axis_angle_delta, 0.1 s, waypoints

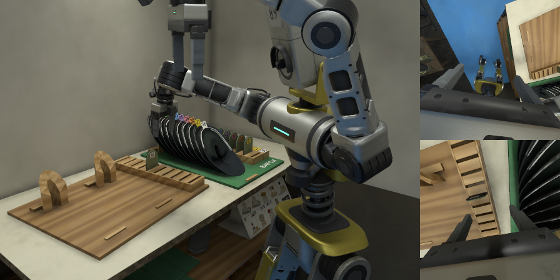R 281 -598 197, 6 -8 -100, -82 -58 0, 84. L 395 84 532, 0 0 -100, 0 -100 0, 110. Base. Camera 618 788 628, -34 -89 -31, -93 36 1

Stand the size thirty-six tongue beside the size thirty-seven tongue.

right position: 3.5 0.8 -3.0; rotation: -0.23 -0.40 -0.89 0.5
left position: 0.1 0.0 0.0
base: 0.0 0.0 0.0
